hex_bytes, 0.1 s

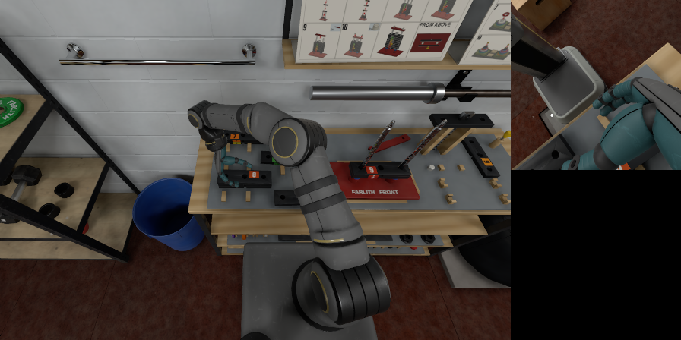R -42 615 376, 85 49 -21, -53 75 -39, 68, tips 12 -1 104, 18 79 105, 3 80 106. Base. Head 0 57. Camera 787, 0 84 54, 100 0 0

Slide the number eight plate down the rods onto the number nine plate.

78C7F983878A6E9678263800800800800800800800800800800800800800800
